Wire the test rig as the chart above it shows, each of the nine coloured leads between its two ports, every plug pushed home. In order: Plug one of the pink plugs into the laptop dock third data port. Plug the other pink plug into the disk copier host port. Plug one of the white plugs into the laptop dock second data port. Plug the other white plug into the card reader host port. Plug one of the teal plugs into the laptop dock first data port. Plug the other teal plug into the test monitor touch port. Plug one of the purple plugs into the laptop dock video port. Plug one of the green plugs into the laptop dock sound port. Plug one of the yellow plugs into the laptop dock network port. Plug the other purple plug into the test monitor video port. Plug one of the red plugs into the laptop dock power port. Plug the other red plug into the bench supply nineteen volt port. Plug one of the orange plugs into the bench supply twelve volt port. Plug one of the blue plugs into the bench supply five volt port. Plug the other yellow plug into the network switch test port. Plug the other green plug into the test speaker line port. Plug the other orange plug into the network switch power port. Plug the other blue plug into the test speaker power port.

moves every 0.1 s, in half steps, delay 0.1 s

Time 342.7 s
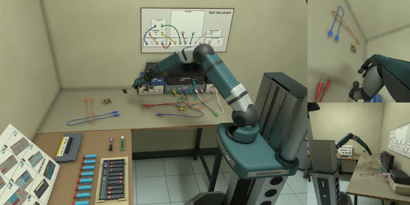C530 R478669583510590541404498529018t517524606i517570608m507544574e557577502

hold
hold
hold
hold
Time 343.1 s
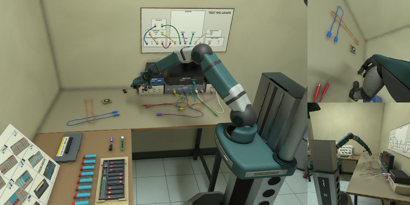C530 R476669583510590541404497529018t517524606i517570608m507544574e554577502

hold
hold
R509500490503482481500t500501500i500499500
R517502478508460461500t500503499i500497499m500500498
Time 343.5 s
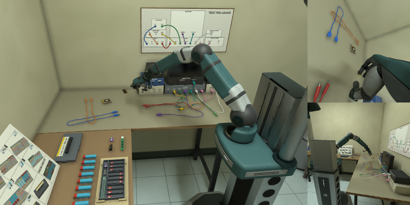C530 R477669583510590542404498528018t517524606i517570608m507544574e554577502

R526500467512440444500t500501500i500499500m499500500
R533502463509424436500t500503499i500497499m500500499
R536502460506414433500t500500501i500500501m500500501
R537504458503410436500
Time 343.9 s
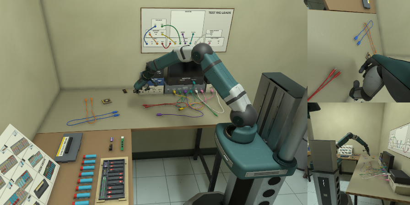C530 R483669577523580556408537484015t517526606i517568607m506544573e554576500

R540502458498408442500
R541502456492404445500t500499500i500501500
R541504456486402450500
R543508458479404452500
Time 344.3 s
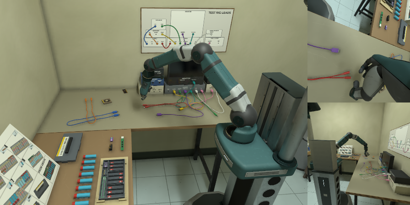C530 R490669568511573567458565436016t517525606i517569608m506544574e553575498

R550516453464410453500
R555528447449422449500
R559550440436446443500
R559564440431472436500
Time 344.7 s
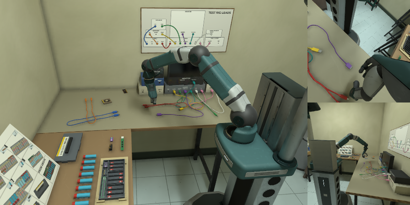C530 R500673557501588547524545414016t517525606i517569608m506544574e551579500

R549562447443490441500
R537548461458498454500
R523528477477500472500
R511512491
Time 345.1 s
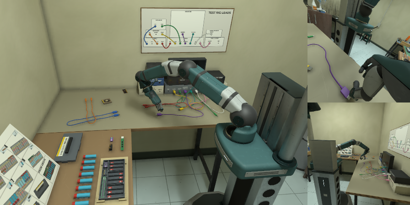C530 R510684546531594514540500408017t517525606i517569608m506544574e541600508

hold
hold
R501522514500504500500
R502544531500506500500
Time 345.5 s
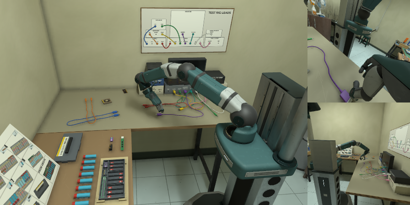C530 R511685546534593512540497408017t517525606i517569608m506544574e540604509

R504562541500508500500
R502564540500506500500
R502556525
R499542510501502501500
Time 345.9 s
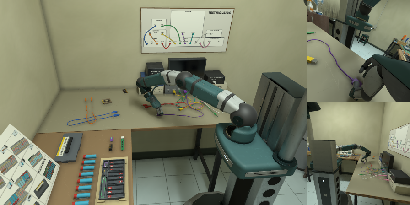C530 R512697554535593510535497406017t517525606i517569608m506544574e540618514

R497522500
R499508499
hold
hold
R499502499t499500501
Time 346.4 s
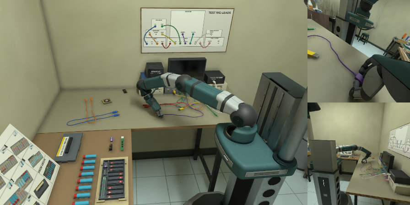C530 R511701554534593511535498406016t518525606i517569608m506544574e540623515

R499498499
Rt499504501i500495500
Rt500504500
R501500499t500504500i500495500
Rt500503500i500495500
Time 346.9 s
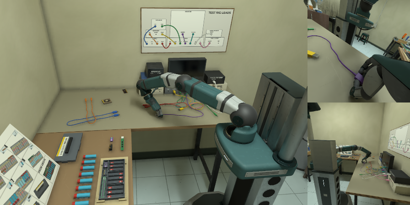C530 R511701554534593511535498406011t517528606i517565608m506544574e539622515

Ri501495500
Rt500498500i501497500
Rt500499499i500499499
Rt500501499i500498498m500500497
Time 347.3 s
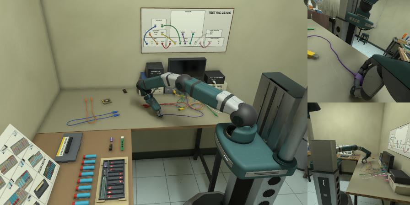C530 R511701554534593510535498406009t517528607i518562608m506544574e539622515

Rt500501499i500500499
Rt500503499i500498499m500500497
Rm500500497
Rm500500497
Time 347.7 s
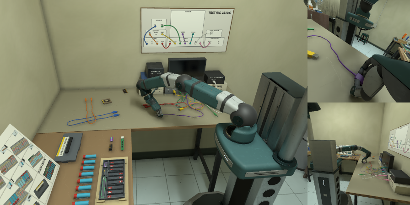C530 R511701554534593510535498406008t517530606i518562607m506544571e539622515

Rt500501500
R500488500t501502500i501496499m500500498
R500468500501502499500t501503499i501495498m500500497
R499456501518516497500
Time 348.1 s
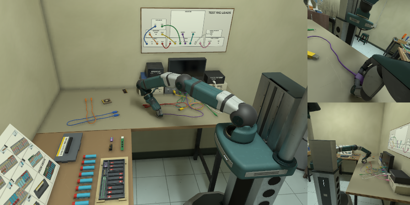C530 R511699554534593510535498406008t518530606i518562608m506544568e540622515

R500458503545542497500t500504498i501494498m500500497
R500468503565566496500
R500476503569582500500t500505498i501493497m500501498
R499484507567590506500t500506497i501492496
